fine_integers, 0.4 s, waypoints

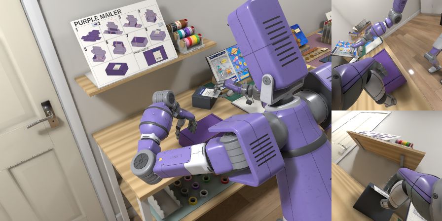R 686 -250 881, 68 40 -61, 53 31 79, 24, tips 15 27 124, 21 66 126, 4 66 125, -12 67 121. L 469 119 930, -1 14 -99, -5 99 14, 65, tips 15 -7 125, 21 -87 125, 4 -86 125, -13 -86 122. Base. Camera -370 639 1736, 73 -38 -56, -53 -84 -12
68619,-25048,88052,12379,21516,10540,2351,1474,2731,12445,2088,6581,12561,446,6583,12498,-1247,6655,12138,46860,11892,92979,820,-31310,-2226,6458,1473,-677,12467,2080,-8656,12532,397,-8613,12542,-1253,-8646,12185,0,0,0

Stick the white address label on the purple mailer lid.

68571,-25086,88076,12385,21504,10540,1505,1474,3231,12445,2088,5981,12561,446,6183,12498,-1247,6155,12138,46853,11874,92985,821,-31312,-2223,6479,1477,-665,12466,2075,-8639,12532,402,-8561,12547,-1250,-8662,12185,8,3,-1
